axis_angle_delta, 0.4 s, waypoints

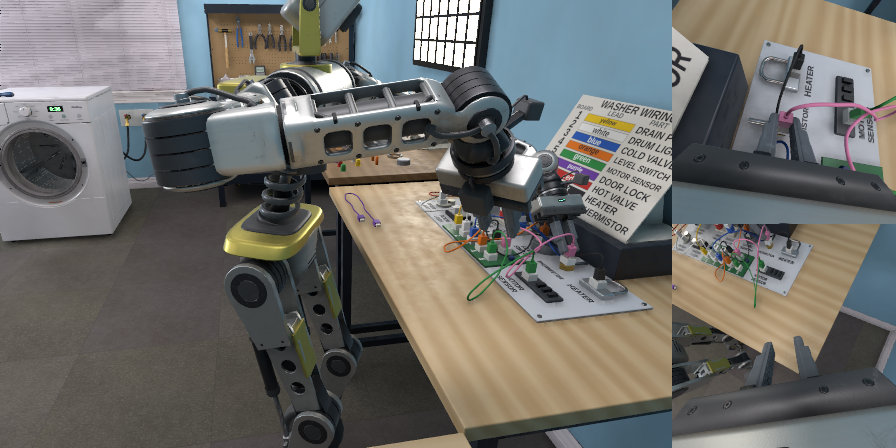R 414 -321 275, 25 52 -81, 90 -44 0, 28. L 618 131 57, 29 -60 -74, -90 -43 0, 17. Base. Camera 352 -935 515, -24 89 -39, 97 26 0

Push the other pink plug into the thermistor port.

right position: 0.0 0.0 0.0
left position: -0.1 0.1 -0.1; rotation: -0.92 -0.40 0.00 6.6; gripper: 0.0
base: 0.0 0.0 0.0
